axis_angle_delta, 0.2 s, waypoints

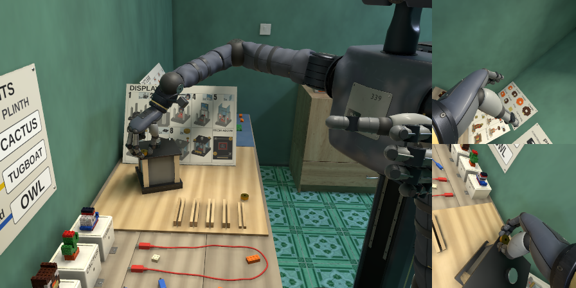R 593 -361 151, 0 0 -100, 98 18 0, 16, tips 14 32 123, 23 60 124, 6 66 125, -10 40 59, -21 40 53. L 517 363 481, 95 -28 14, -25 -95 -21, 96, tips 15 12 123, 21 -106 124, 4 -106 125, -13 -107 122, -28 -104 102. Base. Camera 792 610 608, -37 -84 -40, -92 40 3

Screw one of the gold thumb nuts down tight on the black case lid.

right position: -0.1 0.0 -0.1; rotation: 0.00 0.00 -1.00 21.0; gripper: 0.2; thumb: 0.2 0.8 -0.2; index: 0.0 -0.2 0.0; middle: 0.0 -0.8 -0.2; ring: 0.0 0.1 -0.2; little: 0.0 0.1 -0.1
left position: 0.0 0.0 0.0
base: 0.0 0.0 0.0
